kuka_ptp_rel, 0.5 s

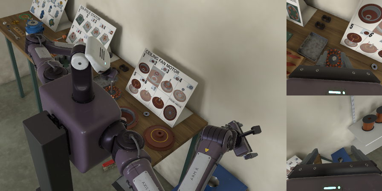R joints 81 112 -53 127 -60 -3 -39, 464 -460 426, 81 -9 -57, -34 -88 -33, 110. L joints 91 82 -104 117 -53 -34 -44, 507 396 155, 55 21 -81, 36 -93 0, 45. Torso joints 819. Base. Camera -364 -667 1266, 55 50 -67, 73 -68 9

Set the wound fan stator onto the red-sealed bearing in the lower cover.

R: PTP_REL {A1 -0.02, A2 -0.06, A3 0.03, A4 -0.02, A5 -0.03, A6 -0.03, A7 0.01}
L: PTP_REL {A1 -2.10, A2 -0.91, A3 -1.00, A4 -0.91, A5 3.30, A6 -1.13, A7 -1.01}
